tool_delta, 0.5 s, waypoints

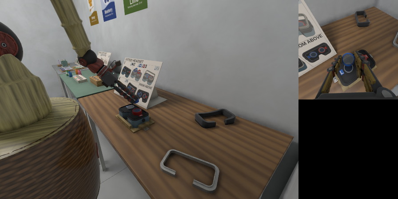R -103 281 682, 65 75 9, 14 0 -99, 46. Camera 407, -2 41 91, 100 6 0

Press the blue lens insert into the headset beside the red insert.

R473500495499499501490
